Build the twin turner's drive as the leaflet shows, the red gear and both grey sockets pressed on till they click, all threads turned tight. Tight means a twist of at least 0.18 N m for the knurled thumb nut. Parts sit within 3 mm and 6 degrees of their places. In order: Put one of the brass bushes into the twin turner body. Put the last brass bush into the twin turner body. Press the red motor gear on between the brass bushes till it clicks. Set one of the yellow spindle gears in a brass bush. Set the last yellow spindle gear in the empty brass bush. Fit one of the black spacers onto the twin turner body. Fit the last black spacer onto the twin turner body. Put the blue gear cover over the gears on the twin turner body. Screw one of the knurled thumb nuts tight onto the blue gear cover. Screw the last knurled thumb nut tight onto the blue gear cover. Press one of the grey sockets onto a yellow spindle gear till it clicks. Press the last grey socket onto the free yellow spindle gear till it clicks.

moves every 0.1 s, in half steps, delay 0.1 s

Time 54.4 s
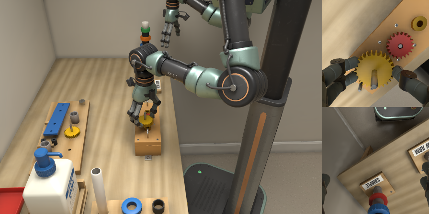C537 R514642579500600500454500411126t500425646i512574647m488574647e579609541 L488660448500600500573500568045t500531645i512470646m488469646e550595398

hold
L500500500
L502500501500502497500t500482496i500514497m500515497
L502500501500510497500t500480494i500516496m500517496
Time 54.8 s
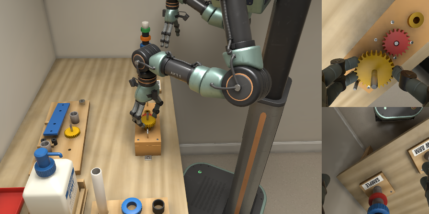C537 R514642579500600500454500411126t500425646i512574647m488574647e579609541 L489661448500600500574500567045t500531645i512470646m488469646e552595400

L500500503498516496500
L499504502498512499500
L499508502
L502508501
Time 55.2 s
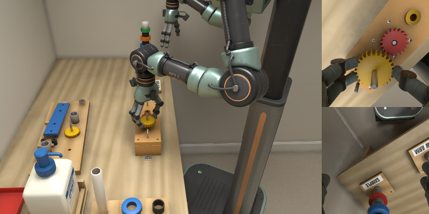C537 R514642579500600500454500411126t500425646i512574647m488574647e579609541 L489662449502600499579499562045t500531645i512470646m488469646e551596401

L503506500500500500500
L503504500
L503506500
L502508501
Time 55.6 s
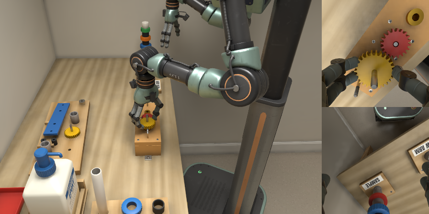C537 R514642579500600500454500411126t500425646i512574647m488574647e579609541 L489663449501600499579499561045t500531645i512470646m488469646e552597402

L503508500
L503508500
L503508500
L503508500
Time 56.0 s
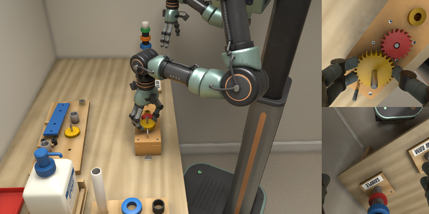C537 R514642579500600500454500411126t500425646i512574647m488574647e579609541 L489666449501600499579499561045t500531645i512470646m488469646e553597403

L503508500
hold
hold
L502498501
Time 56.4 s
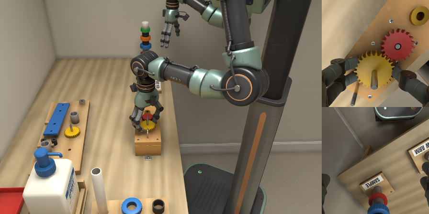C537 R514642579500600500454500411126t500425646i512574647m488574647e579609541 L489667449501600499579499561045t500531645i512470646m488469646e553598404

hold
hold
L501498498
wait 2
Lt500489497i500509498m500509498
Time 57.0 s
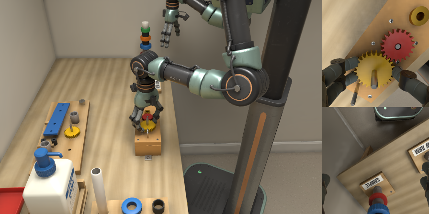C537 R514642579500600500454500411126t500425646i512574647m488574647e579609541 L489667449501600499579499561045t500531645i512470646m488469646e553598404

Lt500499500i500501500m500501500
Lt500501500i500499500m500499500
Lt500502500i500497500m500497500
L502500501t500503500i500496500m500496500
Lt500506500i500493500m500494500
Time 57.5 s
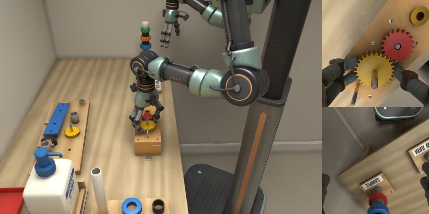C537 R514642579500600500454500411126t500425646i512574647m488574647e579609541 L489667449501600499579499561050t500534645i512468646m488467647e553598404

hold
Li500496500
hold
hold
L501492498
